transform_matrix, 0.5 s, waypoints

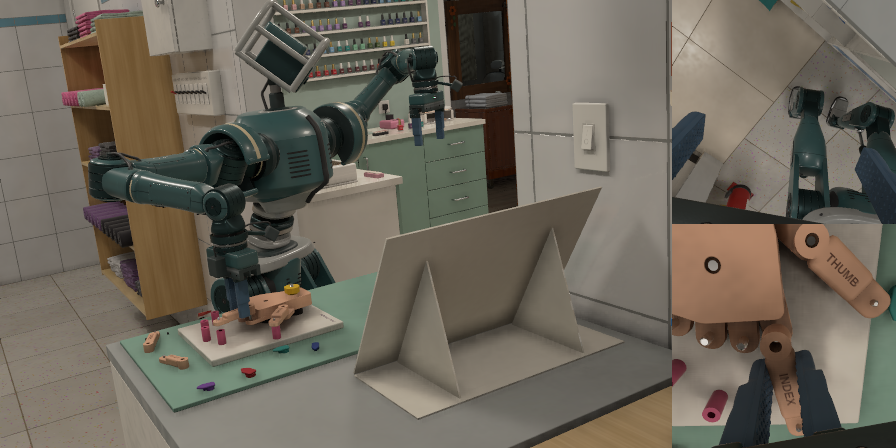R 320 -520 74, 0 1 -100, 97 -24 0, 18. L 307 281 278, 0 0 -100, 0 -100 0, 110. Base. Camera 1290 -1471 529, -59 78 -22, 81 58 -11
right matrix: 0.243 0.970 -0.003 0.320 0.970 -0.243 0.006 -0.520 0.005 -0.005 -1.000 0.074; gripper: 0.018
left matrix: 1.000 -0.001 0.000 0.307 -0.001 -1.000 0.000 0.281 0.000 0.000 -1.000 0.278; gripper: 0.110
base: 0.000 0.000 0.000

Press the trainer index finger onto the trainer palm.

right matrix: 0.235 0.972 0.001 0.319 0.972 -0.235 -0.003 -0.520 -0.003 0.002 -1.000 0.066; gripper: 0.000
left matrix: 1.000 0.000 -0.001 0.307 0.000 -1.000 0.000 0.281 -0.001 0.000 -1.000 0.278
